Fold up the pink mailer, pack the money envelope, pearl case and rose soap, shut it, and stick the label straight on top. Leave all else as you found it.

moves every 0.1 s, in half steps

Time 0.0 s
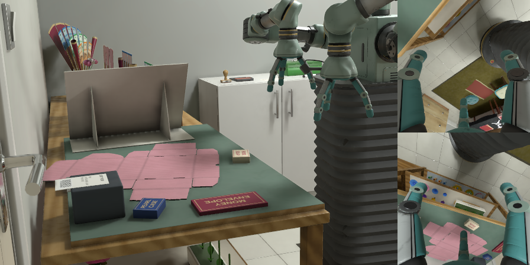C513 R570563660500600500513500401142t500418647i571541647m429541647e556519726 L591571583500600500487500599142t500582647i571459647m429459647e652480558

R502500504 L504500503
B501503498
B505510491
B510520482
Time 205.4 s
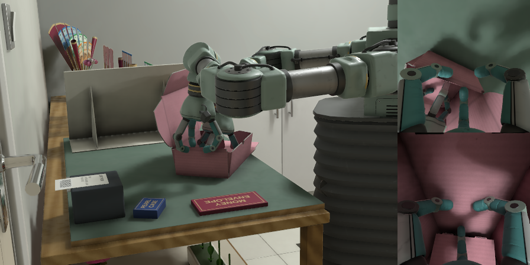C513 R507609602485598489566501425063t500470633i523513631m444525645e557544665 L494591570488599505426494433043t500530633i526485633m475486632e520542501

L503522505
L503526505499500498500
L504530503m498497503
L504532503m497496505
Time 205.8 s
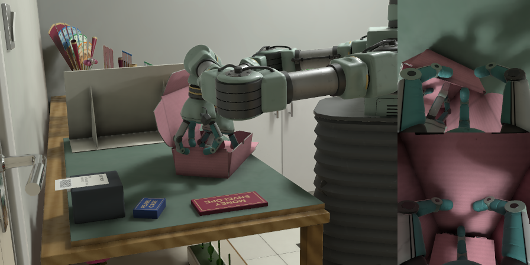C513 R507609602485598489566502425063t500470633i523513631m444525645e557544665 L494593572487599506426494433041t500530633i526485633m477489626e520544501

Lm496494508
Lm495493510
Lm494492511
Lm492490513
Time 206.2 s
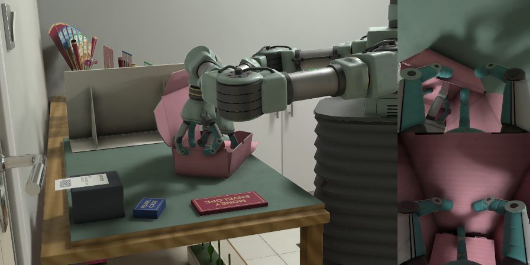C513 R507609602485598489566502425063t500470633i523513631m444525645e557545665 L494593572487599506426495433041t500530633i526485633m478489625e520545501

Lm491489514
Lm490488514
Lm488486515
Lm488486514
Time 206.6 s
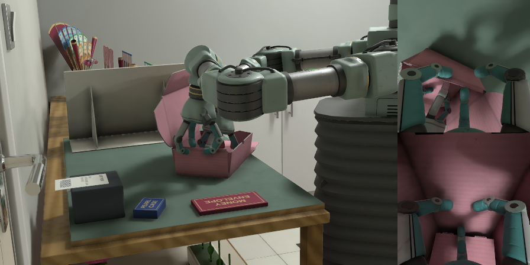C513 R507609602485598489566502425063t500470633i523513631m444525645e557545665 L494592572487599507426495433041t500530633i526485633m477488628e520544501

Lm488486514
Lm488486513
Lm488485512
L504530495m487485512
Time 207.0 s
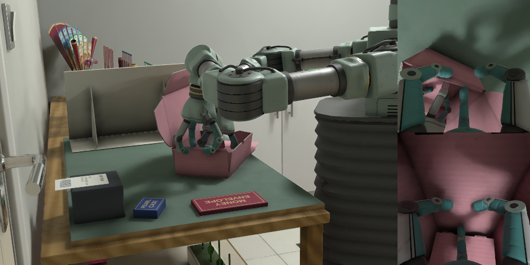C513 R507609602485598489566502425063t500470633i523513631m444525645e557545665 L494592572486599507426495433042t500530633i526485633m477487629e520544501

R501514502
R499506503 Lm487485512
R500500504 Lm487485512
R499494507
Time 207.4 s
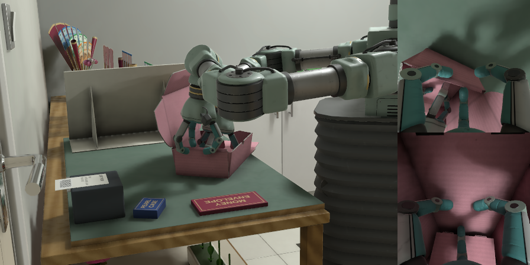C513 R507609602485598489566502424064t500470633i524514632m443525645e557544665 L494592572486599507426495433042t500530633i526485633m476486629e520544501

R500488509m505510502 Lm486485512
R503488514m506510503
R506490519m506510502
R508494523m503509501
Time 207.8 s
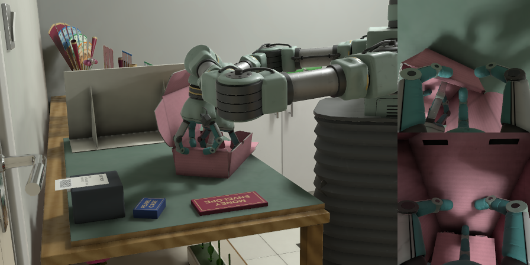C513 R508608604486599491565503424066t500470633i526515633m449536648e557543666 L494592572486599507426495433043t500530633i526485633m476485629e520544501

R507494521m495506500 Lm486487511
R506496515m490501499
Rm488498499
Rm489499499 Lm486488511
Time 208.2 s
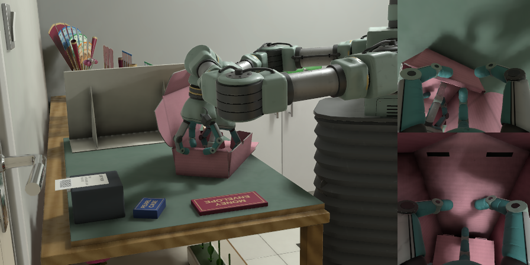C513 R509607607486599491565503424071t500470633i526515633m441538647e558542668 L494592572486599507426495433044t500530633i526485633m475485630e520544501

Rm489498498
Rm487499497
Rm486500496 Lm487489511
Rm488503496
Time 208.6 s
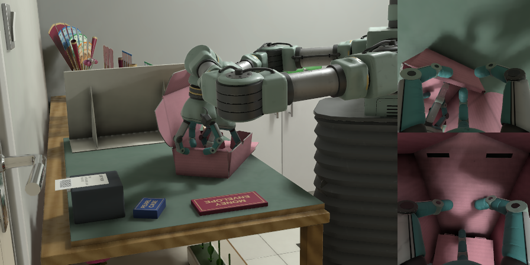C513 R509607607486599491565503424075t500470633i526515633m431535647e558542668 L494592572487599507426495433044t500530633i526485633m475485630e520544501

Rm492506496
Rm496510497
Rm500512497
R502494504m503511498
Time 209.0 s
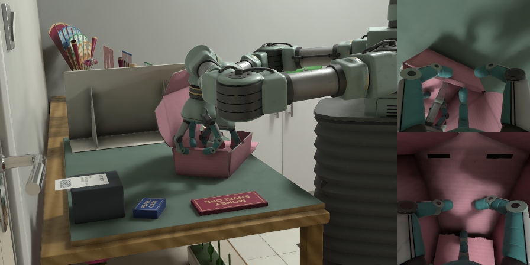C513 R509607607486599491565503424077t500470633i526515633m432542646e558542668 L494592572487599507426495433043t500530633i526485633m475485630e520544501

R506488515m506508499 L503528496m487489512
R509484525m505502500
R510480531m503494502 L503528494
R510478531m499492502 L502530492m487490511
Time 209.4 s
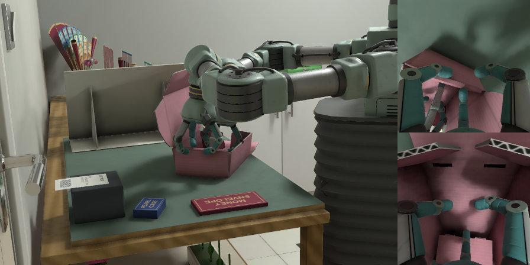C513 R510605610486599491565503424075t500470633i526515633m437543646e559541671 L494592571487599507426495433044t500530633i526485633m475484630e520544500

R510478531m497494501 Lm487491511
R509482525m497497500
hold
L502530495m488492511
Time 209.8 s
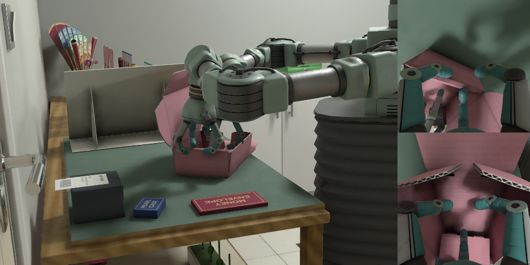C513 R511602614486599491565503424075t500470633i526515633m434538647e561539675 L494592571487599508426495433045t500530633i526485633m474484630e520544500

Lm488493511
hold
hold
Lm488494511
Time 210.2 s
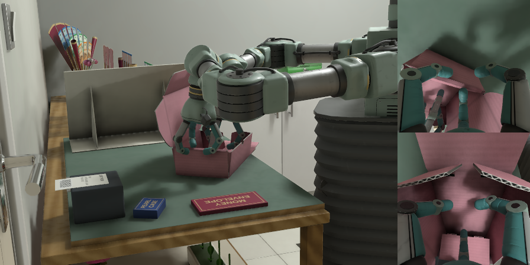C513 R511602614486599491565503424075t500470633i526515633m434538647e562539675 L494592571487599508426495433044t500530633i526485633m474484630e520544500

hold
R498500501
hold
R497500499
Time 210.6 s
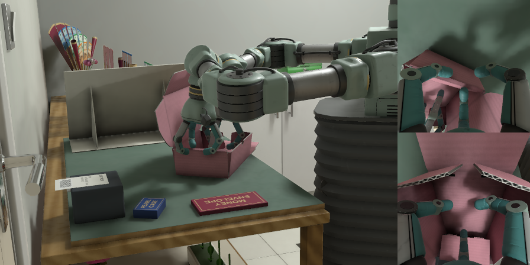C513 R511602614486599491565503424075t500470633i526515633m434538647e561539675 L494592571487599507426495433043t500530633i526485633m475486630e520544500

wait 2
R500500500
Lm487491511
R501494502
R502468504503500496500
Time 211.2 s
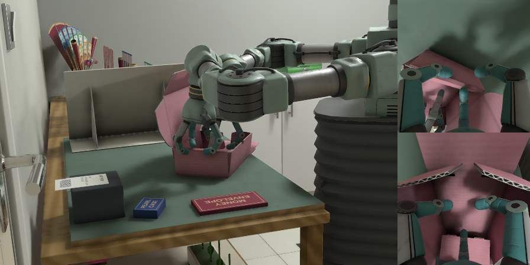C513 R511602614486599491565503424075t500470633i526515633m434538647e561539675 L494592571487599507426495433043t500530633i526485633m475486630e520544500

R505442504504500491500
R506426506508500489500 Lm486491511
R508430510508500486500
R510450522511500487500 Lm486490511
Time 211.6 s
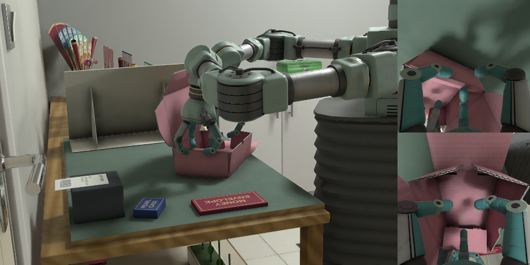C513 R512592615491599494565502424075t500470633i526515633m434538647e561530673 L494592571487599507426495433043t500530633i526485633m475486630e520544500

R516472537513502486500
R521492555515502485500
R523502563515502485500
R520514553512500489500
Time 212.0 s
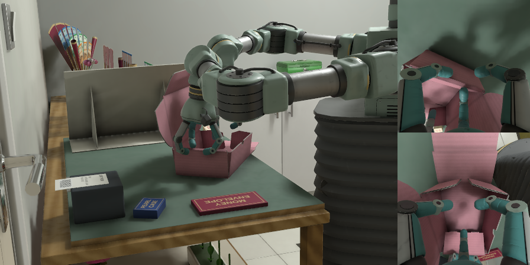C513 R515589623499600502565502424075t500470633i526515633m434538647e562525674 L494592571487599507426495433043t500530633i526485633m475486630e520544500

R513520536 Lm486490511
R508522518
R501522506
R500520500
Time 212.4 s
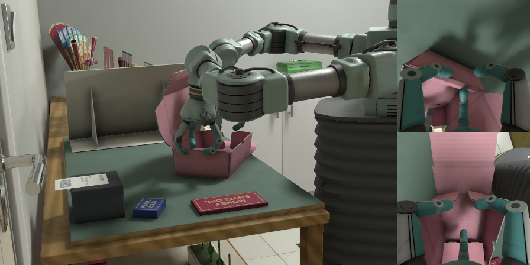C513 R517592628501600505565503424075t500470633i526515633m434538647e563526676 L494592571487599507426495433043t500530633i526485633m475486630e520544500

R499520498
R499520498 Lm485490511
R501522497
R499520498i502503502
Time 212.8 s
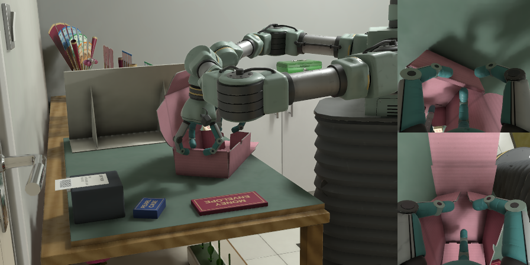C513 R517594628501600505565503424070t500473630i524511631m434538647e563527676 L494593571487599507426495433044t500530633i526485633m474485631e520545500

Rt500496502
Rt500495503i504506503 Lm487491510
R502514499
hold
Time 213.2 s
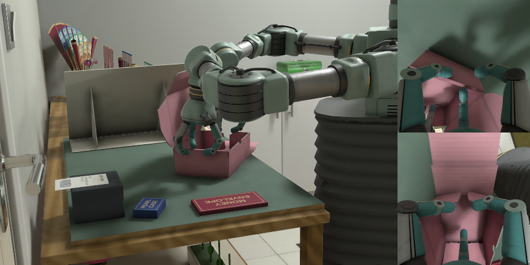C513 R517595627501600506565504424069t500474629i524511630m434538647e562528676 L494593571487599507426495433045t500530633i526485633m474484631e520545500

Lm487492510
hold
hold
R501500497 Lm488493510
R501478497
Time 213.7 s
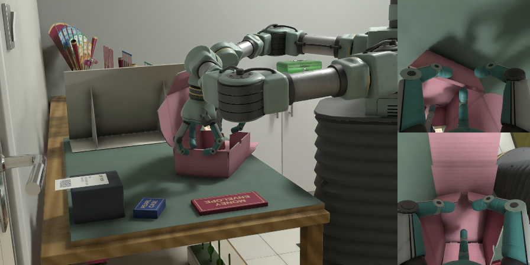C513 R517595627501600506565504424070t500474629i524511630m434538647e562527676 L494593571487599507426495433045t500530633i526485633m474484631e520545500

R495466487495500503500
R489464472490500510500
R482476455483498519500
R475490443479498523500 Lm487494510
